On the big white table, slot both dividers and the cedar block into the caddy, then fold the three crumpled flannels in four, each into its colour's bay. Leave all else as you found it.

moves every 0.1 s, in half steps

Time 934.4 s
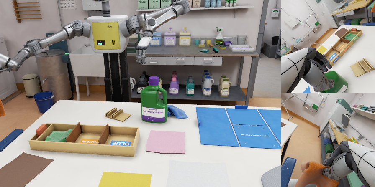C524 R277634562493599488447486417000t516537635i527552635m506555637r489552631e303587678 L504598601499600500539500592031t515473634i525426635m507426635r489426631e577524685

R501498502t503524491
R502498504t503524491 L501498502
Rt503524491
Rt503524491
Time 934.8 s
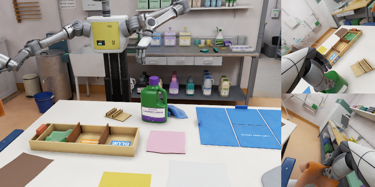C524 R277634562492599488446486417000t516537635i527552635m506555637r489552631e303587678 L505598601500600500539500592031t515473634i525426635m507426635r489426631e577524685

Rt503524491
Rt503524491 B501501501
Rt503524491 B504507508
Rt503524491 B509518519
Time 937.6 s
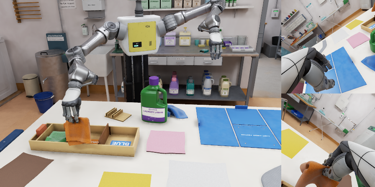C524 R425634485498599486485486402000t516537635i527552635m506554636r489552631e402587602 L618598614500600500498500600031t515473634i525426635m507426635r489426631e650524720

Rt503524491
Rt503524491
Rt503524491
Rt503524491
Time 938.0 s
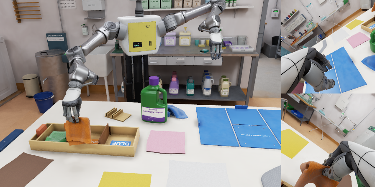C524 R426634485497599486485486402000t516537635i527552635m506554636r489552631e402587602 L618598614500600500498500600031t515473634i525426635m507426635r489426631e650524720

Rt503524491
Rt503524491
Rt503524491
Rt503524491
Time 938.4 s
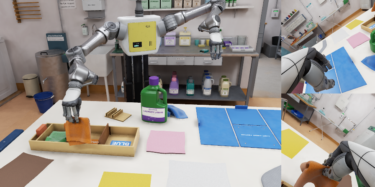C524 R426634485497599486485486402000t516537635i527552635m506554636r489552631e402587602 L618598614500600500498500600031t515473634i525426635m507426635r489426631e650524720

R500498502t503524491
R498506496t503524491
R495518488t503524491
R494534474t503524491
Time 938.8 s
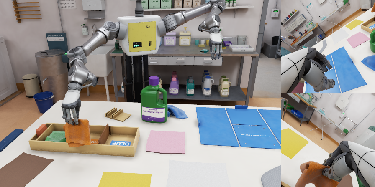C524 R425637483498599486485486402000t516537635i527552635m506554636r489552631e404588601 L618598614500600500498500600031t515473634i525426635m507426635r489426631e650524720

R493548466498498500500t503524491
R494560468t503524491
R495566480496498500500t503524491
R498566504494500500500t503524491
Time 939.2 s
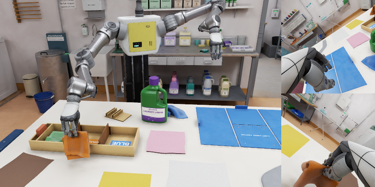C524 R424650477498599485486485402000t516537635i527552635m506554636r489552631e417591597 L618598613500600500498500600031t515473634i525426635m507426635r489426631e650524720

R502562530490500501500t503524491
R504550556488500501500t503524491
R505540572490500501500t503524491
R510532579490500501500t503524491e432542557
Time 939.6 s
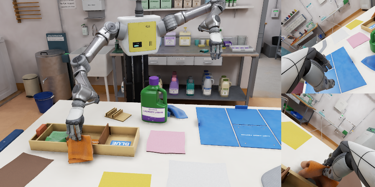C524 R425659486497598479486479403000t516537635i527552635m506554636r489552631e407602606 L618598614500600500498500600031t515473634i525426635m507426635r489426631e650524720

R512530579492500501500t503524491
R512530577494498500500t503524491
R512532573496498500500t503524491
R511532569t503524491
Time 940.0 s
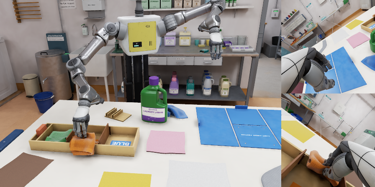C524 R428666502496596474487474405000t516537635i527552635m506554636r489552631e395609618 L618598614500600500498500600031t515473634i525426635m507426635r489426631e650523720

R509532568502500498500t503524491
R507530562506500498500t503524491
R506530558508500499500t503524491
R508528552508500499500t503524491e485504517
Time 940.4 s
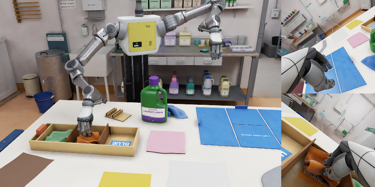C524 R429673515497597477486477404000t516537635i527552635m506554636r489552631e390614626 L618598614500600500498500600031t515473634i525426635m507426635r489426631e650523720

R508526548510500499500t503524491
R505522542512500497500t503524491
R505518536512500497500t503524491
R504510526508500499500t503524491
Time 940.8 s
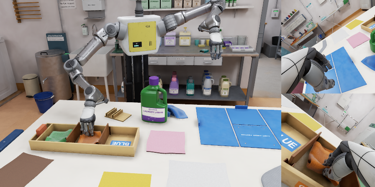C524 R430677523498599484486484402000t516537635i527552635m506554636r489552631e387614629 L618598614500600500498500600031t515473634i525426635m507426635r489426631e650524720

R501506518506500500500t503524491
R501504510t503524491
Rt503524491
Rt503524491
Rt503524491
Rt503524492i495488495
Rt501516494i497496498m500499497r500506501
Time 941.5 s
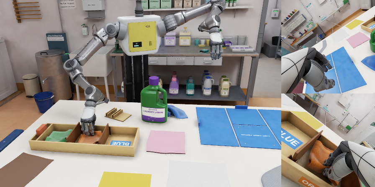C524 R431678524498599486486486402000t516537635i527552635m506554636r489552631e387614629 L618598614500600500498500600031t515473634i525426635m507426635r489426631e650524720

Rt499500498i499510501m500513500r500512501
Rt498490499i499521500m500519499r500522501
Rt498487500i501522500m500518500r500520500
Rt498488500i499521498m500514499r500515499
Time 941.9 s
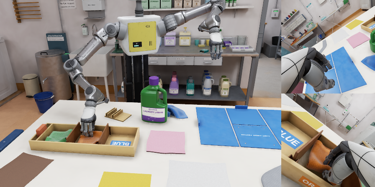C524 R431678524498599486486486402023t515530634i525569635m506571635r489571632e387614629 L618598614500600500498500600031t515473634i525426635m507426635r489426631e650524720

Rt499495500i499509499m500506500r500511498
Ri499502500m500502500r500506499
Ri500498501r500500501
Rt500502500i500502500m500501500r500500501
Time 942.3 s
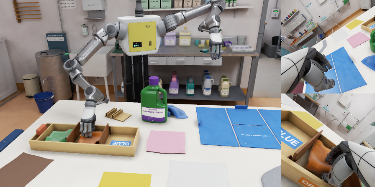C524 R431678524498599486486486402034t515526634i525577635m506576635r489580631e387614629 L618598614500600500498500600031t515473634i525426635m507426635r489426631e650524720

Rt500506499i500501500m500499500r500496501
Rt501511498i500498499r500495500
Rt501513497i500494499m500497499
Rt500510498
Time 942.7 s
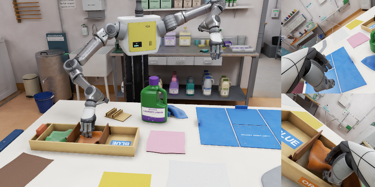C524 R431678524498599486486486402027t516533633i525577635m506576635r489576631e387614629 L618598614500600500498500600031t515473634i525426635m507426635r489426631e650524720

Rt499503500i500498500m500498500r500498500
R498496502t499498501r500498500
R498494504t499496502i500502501r500497500
R498484504t499496501
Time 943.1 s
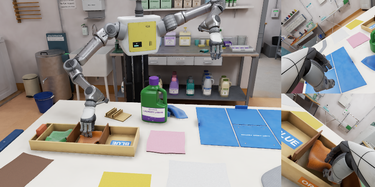C524 R431678524498599486486486402020t516537633i525574635m506573635r489572631e386613629 L618598614500600500498500600031t515473634i525426635m507426635r489426631e650524720

R500474504t499497501r500498500
R501458508r500498500
R503448514502500500500t499498500
R501440520508500499500t499491501m500502501r500506500
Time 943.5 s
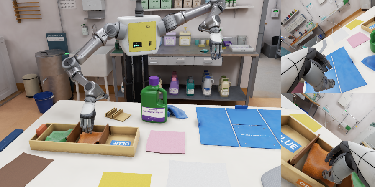C524 R431671526498599486486486402024t516534633i525575635m506573635r489570631e384610629 L618598614500600500498500600031t515473634i525426635m507426635r489426631e650524720

R504436526512500499500
R502428524514500497500e477444484
R501424518516498497500m500501500
R501434510514498499500
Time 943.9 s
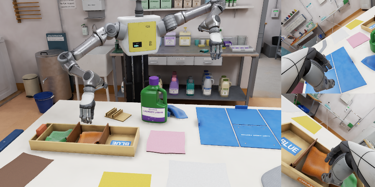C524 R431657530500600495486495401033t514526634i525575635m506575636r489576631e378599627 L618598614500600500498500600031t515473634i525426635m507426635r489426631e650524720

R502450504510500499500
R500472500
hold
hold
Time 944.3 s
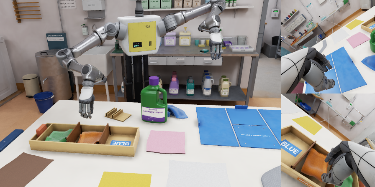C524 R432650531500600500486500401033t514526634i525575635m506576636r489576631e378595625 L618598614500600500498500600031t515473634i525426635m507426635r489426631e650524720

hold
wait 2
R502498502
hold
hold
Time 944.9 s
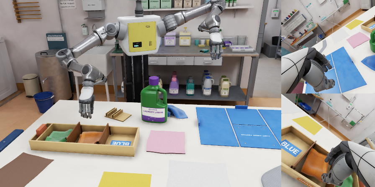C524 R432650530500600500486500401033t514526634i525575635m506576636r489576631e378595625 L618598614500600500498500600031t515473634i525426635m507426635r489426631e650524720

hold
R500486502t500497500i500503501m500503500r500503500
R500478502t499496500i500504501m500504500r500504500
R500480502i500504500
hold
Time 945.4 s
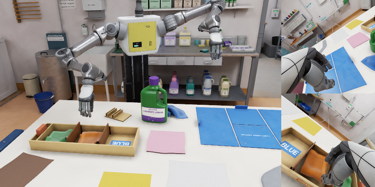C524 R432648530500600499486499401040t514522634i525579636m507579636r489580631e378594625 L618598614500600500498500600031t515473634i525426635m507426635r489426631e650524720

hold
hold
B500501500
B495507500
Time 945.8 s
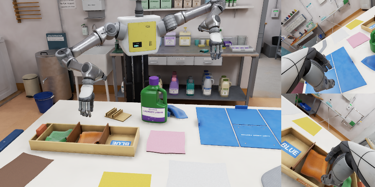C524 R432648530500600500486500401042t514522634i525580635m507580636r489580631e378594625 L618598614500600500498500600031t515473634i525426635m507426635r489426631e650524720

B487518500
R503494508500500500500 B477530500
B470540500
B466546500
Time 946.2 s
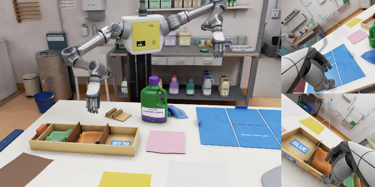C524 R442648544500600500486500401042t514522634i525580635m507580636r489580631e385593636 L628598627500600500498500600031t515473634i525426635m507426635r489426631e658524732

B465549499
B467546499
B472538499
B480527500
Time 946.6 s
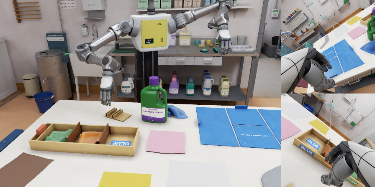C524 R456647562500600500486499401042t514522634i525580635m507580636r489580631e400594654 L642598645500600499498501600031t515473634i525426635m507426635r489426631e672524748

B489515500
hold
hold
hold
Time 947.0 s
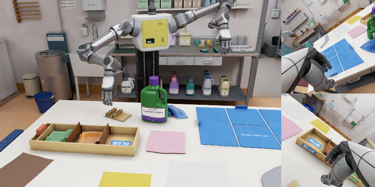C524 R456648563500600500486500401042t514522634i525580635m507580636r489580631e403594658 L642598645500600500498500600031t515473634i525426635m507426635r489426631e675523751

hold
hold
hold
hold
